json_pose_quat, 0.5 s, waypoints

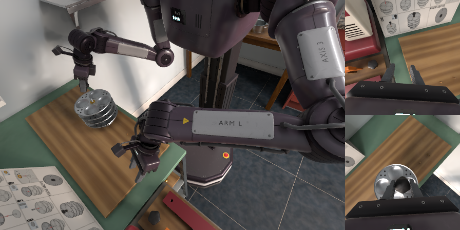R 433 -356 1018, 34 -25 -91, -61 -79 -1, 38. L 513 94 947, 48 -14 -86, -28 -96 0, 42. Base. Camera 537 346 1460, -41 -49 -77, -69 72 -9
{"right": {"position": [0.433, -0.356, 1.018], "rotation": [0.067, 0.924, -0.314, 0.207], "gripper": 0.038}, "left": {"position": [0.513, 0.094, 0.947], "rotation": [0.037, 0.955, -0.139, 0.258], "gripper": 0.042}, "base": [0.000, 0.000, 0.000]}

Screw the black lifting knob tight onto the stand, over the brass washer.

{"right": {"position": [0.431, -0.315, 1.021], "rotation": [0.072, 0.930, -0.278, 0.230], "gripper": 0.029}, "left": {"position": [0.513, 0.093, 0.947]}}
